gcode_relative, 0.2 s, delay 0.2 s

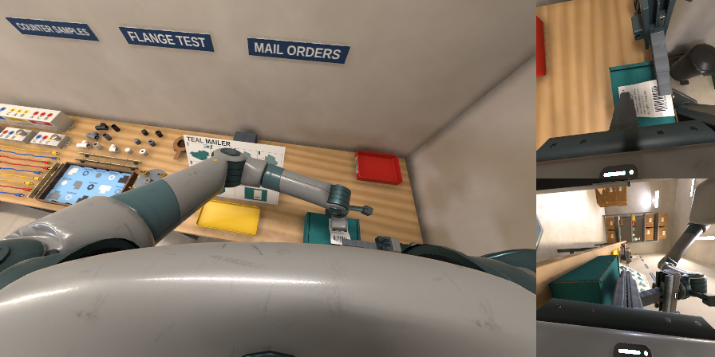R 216 -297 104, 16 99 -4, 21 1 98, 0. L 296 -299 91, -5 -37 -93, -99 14 0, 0. Base. Head 1 63. Camera 116 -2 833, 46 1 -89, 2 -100 0

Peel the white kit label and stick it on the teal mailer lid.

T1 G91 G1 X0.0 Y0.0 Z0.0 A0.0 B0.0 C0.0 S0.4
T2 G91 G1 X0.4 Y-1.1 Z-3.3
